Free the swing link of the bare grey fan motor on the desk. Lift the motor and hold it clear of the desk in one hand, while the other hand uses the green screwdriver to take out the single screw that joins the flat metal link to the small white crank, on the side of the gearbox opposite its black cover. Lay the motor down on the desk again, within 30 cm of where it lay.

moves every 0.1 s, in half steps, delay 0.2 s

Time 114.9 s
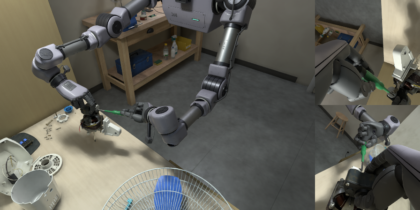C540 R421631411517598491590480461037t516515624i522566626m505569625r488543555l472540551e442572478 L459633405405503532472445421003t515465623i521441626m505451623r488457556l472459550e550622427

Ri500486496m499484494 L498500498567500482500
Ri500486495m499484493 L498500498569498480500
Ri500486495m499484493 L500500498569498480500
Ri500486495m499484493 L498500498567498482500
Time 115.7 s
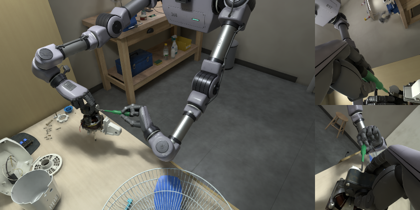C540 R421631411517598491590480461037t516516624i522566626m505569626r488543555l472540551e442571478 L459633404405497530472548417003t515465623i521441626m505452622r488457556l472459550e540615424

Ri500486496m499484493 L500502500567498482500
Ri500486496m499484494 L500502500569498482500
Ri500486496m499484494 L498500500569498480500
Ri500486496m499484494 L498500500569498480500
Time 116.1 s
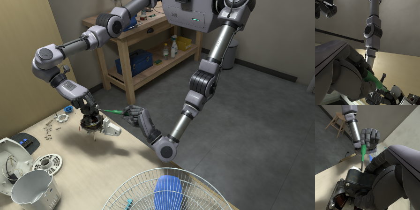C540 R421631411517598491590480461037t516516624i522566626m505569626r488543555l472540551e442571478 L459633404404496528483586453003t515466624i521442626m505452622r488457556l472459550e540619431

Ri500486496m499484493 L498500500567498482500
Ri500486495m499484493 L498500500567498482500
Ri500486495m499484493 L500500500569496480500
Ri500486495m499484493 L500500500565496483500m500497501
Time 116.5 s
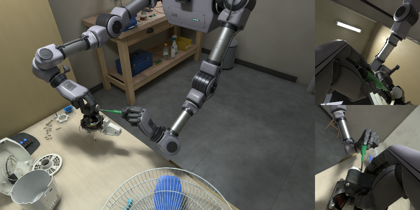C540 R421631411517598491590480461037t516516624i522566626m505569626r488543555l472540551e442571478 L459634404403496525497600502003t515466624i521442625m505453622r488457556l472459550e545628445

Rt501533491i500486496m499484493 L500500500543498488500
Ri500486496m499484494
Ri500486496m499484494 Lt503482494i498520492m500495503
Rt502533491i500486496m499484493 L500498498t503484495i499518493m500494504
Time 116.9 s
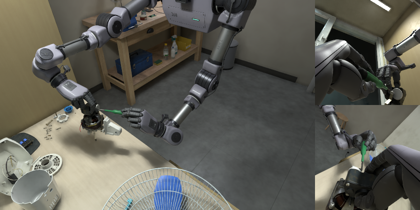C540 R421631411517598491590480461037t515516624i522566626m505569626r488543555l472540551e442571478 L459634404403497523505594534004t515466624i521442625m505452622r488457556l472459550e550632456

Ri500486496m499484493 Lm500494503
Rt503533491i500486496m499484493 Lm500495502
Ri500486496m499484493 L504498498
Ri500486496m499484493 L508498495
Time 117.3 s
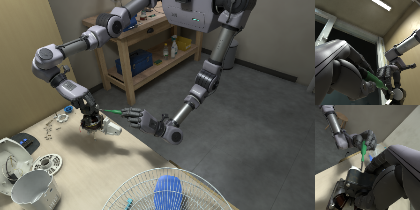C540 R421631411517598491590480461037t515516624i522566626m505569626r488543555l472540551e442571478 L459634404403497523505594534004t515466624i521441626m505451622r488457556l472459550e550632456

Ri500486495m499484493 L512500495
Ri500486495m499484493 L514500495494500502500
Ri500486496m499484493 L512498495461500511500
Ri500486496m499484493 L508496495423502520500
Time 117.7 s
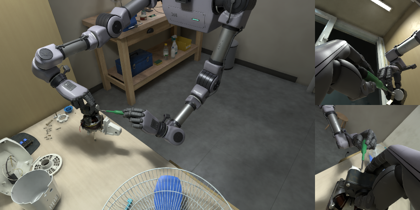C540 R421631411517598491590480461037t515516624i522566626m505569626r488543555l472540551e442571478 L462634403403497523505595532004t515465624i521441626m505451622r488457556l472459550e552633456

Ri500486496m499484493 L503496494408502524500t503482493i498521491m500498502
Ri500486496m499484493 L500496496404502526500t503479491i498523489m500499501
Ri500486496m499484494 L500498500404504526500t503476490i498524489m500500501
Rt503533491i500486496m499484494 L500498500404504526500
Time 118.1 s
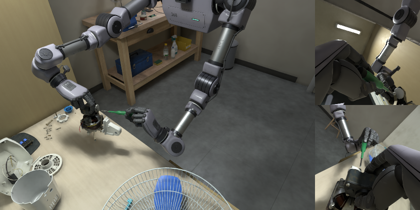C540 R421631411517598491590480461037t515516624i522566626m505569625r488543555l472540551e442571478 L463633403403496525488594469004t515465624i521441626m505451622r488457556l472459550e545625437

Ri500486495m499484493 L500496498404504526500
Ri500486495m499484493 L500496498404504526500t504477490
Ri500486496m499484493 L500498500402504526500
Ri500486496m499484494 L500498500404502524500
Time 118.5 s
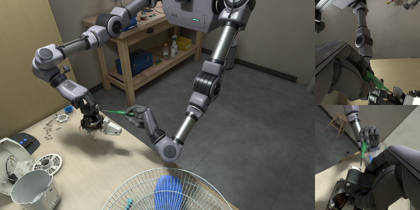C540 R421631411517598491590480461037t515516624i522566626m505569625r488543555l472540551e442571478 L463633403405497530472547416003t515465623i521441626m505451623r488457556l472459550e543617425

Ri500486496m499484493 L498500500404502524500
Ri500486496m499484494 L500500500406502526500
Ri500486495m499484493 L500498500406504526500
Ri500486495m499484493 L500500500408502524500
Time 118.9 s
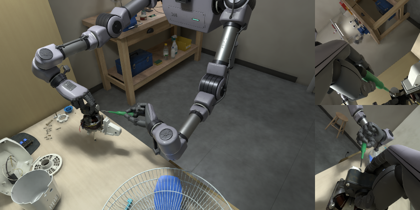C540 R421631411517598491590480461037t516516624i522566626m505569626r488543555l472540551e442571478 L463633403405501532469472409003t515465623i521441626m505451623r488457556l472459550e550620425

Ri500486496m499484493 L500500500408502526500
Ri500486496m499484493 L500498500408502526500
Ri500486496m499484493 L498498500408502526500
Ri500486496m499484494 L498500500406502526500
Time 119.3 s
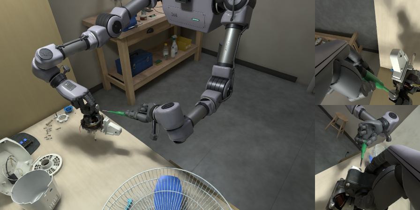C540 R421631411517598491590480461037t516516624i522566626m505569625r488543555l472540551e442571478 L463634403405505531480414452003t515465623i521441626m505451623r488457556l472459550e559626431

Ri500486496m499484494 L500500500408502526500
Ri500486496m499484494 L500500500408502526500
Ri500486495m499484493 L498498500406500526500
Ri500486495m499484493 L498498500404500528500t505477491i498525488
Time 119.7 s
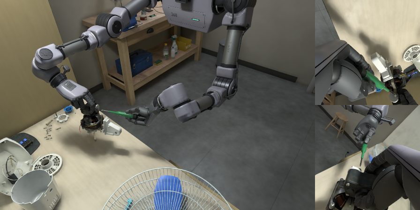C540 R421631411518598491590480461037t516516624i522566626m505569626r488543555l472540551e442571478 L463634403404508528498402522003t515465623i521441626m505451623r488457556l472459550e568633443

Ri500486496m499484493 L498500500406502528500
Ri500486496m499484493 L498502500410502526500
Ri500486496m499484493 L498502498428500522500
Ri500486496m499484494 L498502498449500516500
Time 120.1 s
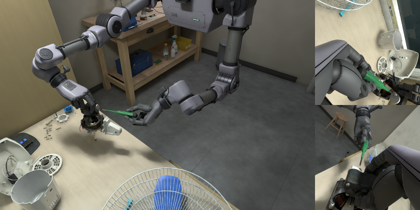C540 R421631411518598491590480461037t516516624i522566626m505569625r488543555l472540551e442571478 L463634403403508524516443580004t515465624i521441626m505452623r488457556l472459550e575637461

Ri500486496m499484494 L498500498457500514500
Ri500486496m499484494 L498500498459500513500
Ri500486496m499484493 L500504498469498511500
Ri500486495m499484493
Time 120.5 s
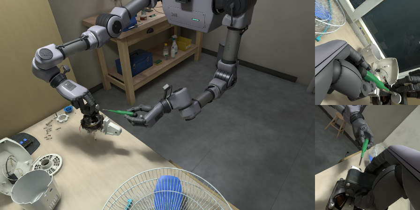C540 R421631411517598491590480461037t516516624i522566626m505569626r488543555l472540551e442571478 L463634403403506523521477595004t515465624i521441626m505452623r488457556l472459550e573637470

Ri500486495m499484493
Ri500486495m499484493 L498498498t503484495i498519492m500495503
Ri500486496m499484493 Lt503485495m500495502
Ri500486496m499484493
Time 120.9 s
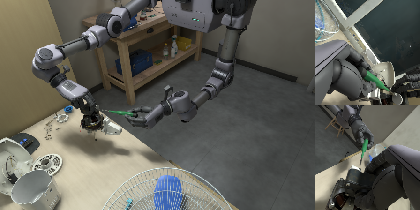C540 R421631411517598491590480461037t516516624i522566626m505569625r488543555l472540551e442571478 L463634403402505521520483596004t515465624i521441626m505451623r488457556l472459550e572637472

Ri500486496m499484494
Ri500486496m499484494
Ri500486496m499484494
Ri500486496m499484493
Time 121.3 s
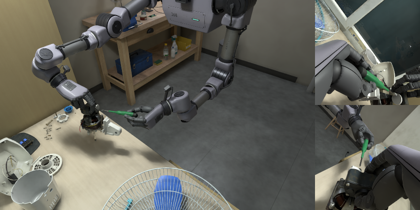C540 R421631411517598491590480461037t516516624i522566626m505569626r488543555l472540551e442571478 L463634403402505521520483596004t515465624i521441626m505451623r488457556l472459550e572637472

Ri500486496m499484493
Ri500486496m499484493
Ri500486495m499484493
Ri500486495m499484493
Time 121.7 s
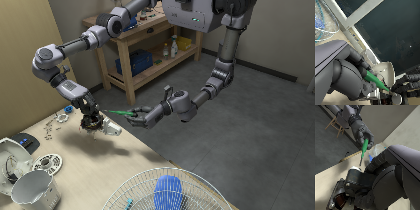C540 R421631411517598491590480461037t516516624i522566626m505569626r488543555l472540551e442571478 L463634403402505522520483596004t515465624i521441626m505451623r488457556l472459550e572637472

Ri500486496m499484493
Ri500486496m499484493
Ri500486496m499484493
Ri500486496m499484494
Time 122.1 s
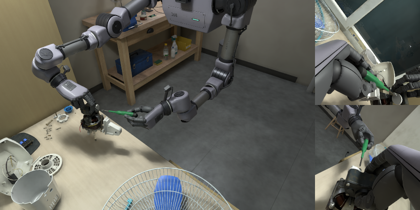C540 R421631411517598491590480461037t516516624i522566626m505569625r488543555l472540551e442571478 L463634403402505522520483596004t515465624i521441626m505451623r488457556l472459550e572637472

Ri500486496m499484494
Ri500486496m499484494
Ri500486496m499484493
Ri500486495m499484493
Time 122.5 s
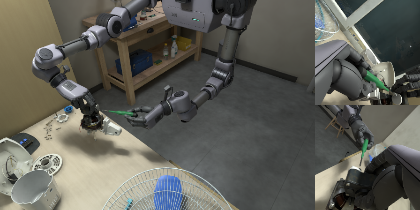C540 R421631411517598491590480461037t516516624i522566626m505569626r488543555l472540551e442571478 L463634403402505522520483596004t515465624i521441626m505451623r488457556l472459550e572637472

Ri500486495m499484493
Ri500486495m499484493
Ri500486496m499484493
Ri500486496m499484493
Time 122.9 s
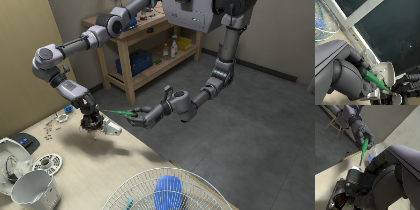C540 R421631411517598491590480461037t516516624i522566626m505569625r488543555l472540551e442571478 L463634403402505522520483596004t515465624i521441626m505451623r488457556l472459550e572637472

Ri500486496m499484493
Ri500486496m499484493
Ri500486496m499484493
Ri500486496m499484493
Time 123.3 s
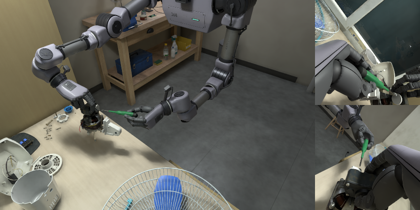C540 R421631411517598491590480461037t516516624i522566626m505569625r488543555l472540551e442571478 L463634403402505522520483596004t515465624i521441626m505451623r488457556l472459550e572637472

Ri500486496m499484494
Ri500486496m499484494
Ri500486495m499484493
Ri500486495m499484493
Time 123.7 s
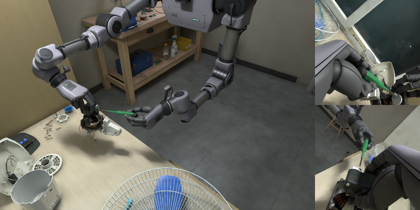C540 R421631411517598491590480461037t516516624i522566626m505569626r488543555l472540551e442571478 L463634403402505522520483596004t515465624i521441626m505451623r488457556l472459550e572637472

Ri500486496m499484493
Ri500486496m499484493
Ri500486496m499484493
Ri500486496m499484493
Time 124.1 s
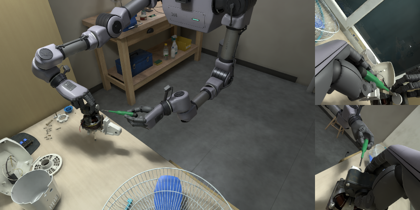C540 R421631411517598491590480461037t516516624i522566626m505569625r488543555l472540551e442571478 L463634403402505522520483596004t515465624i521441626m505451623r488457556l472459550e572637472

Ri500486496m499484494
Ri500486495m499484493
Ri500486495m499484493
Ri500486496m499484493
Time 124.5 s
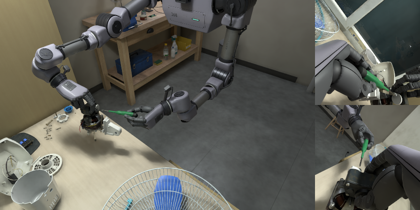C540 R421631411517598491590480461037t516516624i522566626m505569626r488543555l472540551e442571478 L463634403402505522520483596004t515465624i521441626m505451623r488457556l472459550e572637472

Ri500486496m499484493
Ri500486496m499484493
Ri500486496m499484494
Ri500486496m499484494
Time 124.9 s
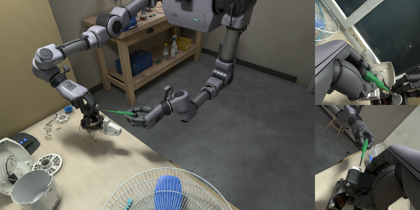C540 R421631411517598491590480461037t516516624i522566626m505569625r488543555l472540551e442571478 L463634403402505522520483596004t515465624i521441626m505451623r488457556l472459550e572637472

Ri500486496m499484494 L498502500
Ri500486495m499484493 L496502500
Ri500486495m499484493 L494502499
Ri500486496m499484493 L494500499
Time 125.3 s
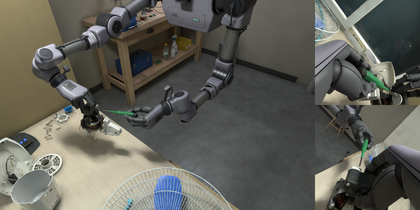C540 R421631411517598491590480461037t516516624i522566626m505569626r488543555l472540551e442571478 L463634403402505522520483596004t515465624i521441626m505451623r488457556l472459550e571637472

Ri500486496m499484493
Ri500486496m499484493
Ri500486496m499484493
Ri500486496m499484494
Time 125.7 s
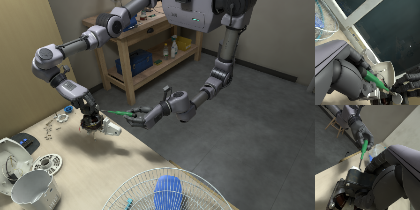C540 R421631411517598491590480461037t516516624i522566626m505569625r488543555l472540551e442571478 L462635403402505522520483596004t515465624i521441626m505451623r488457556l472459550e571637472

Ri500486496m499484493
Ri500486495m499484493
Ri500486495m499484493
Ri500486495m499484493
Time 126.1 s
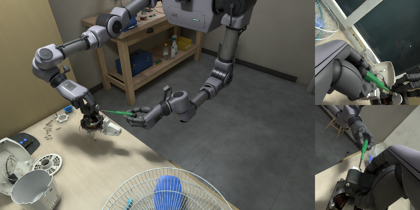C540 R421631411517598491590480461037t516516624i522566626m505569625r488543555l472540551e442571478 L462634403402505522520483596004t515465624i521441626m505451623r488457556l472459550e571637472

Ri500486496m499484493
Ri500486496m499484493
Ri500486496m499484493
Ri500486496m499484493
